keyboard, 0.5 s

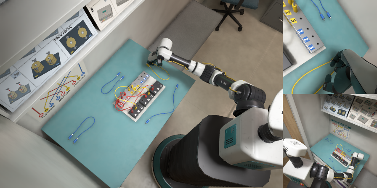R 164 1213 760, 34 93 -11, -89 36 28, 14, tips 17 27 106, 17 67 108, 6 43 75, -10 40 66, -22 39 59. Base. Camera 1272, 5 91 41, 100 -5 0

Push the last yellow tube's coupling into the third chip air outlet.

> a19 r10 w14 i4 e35
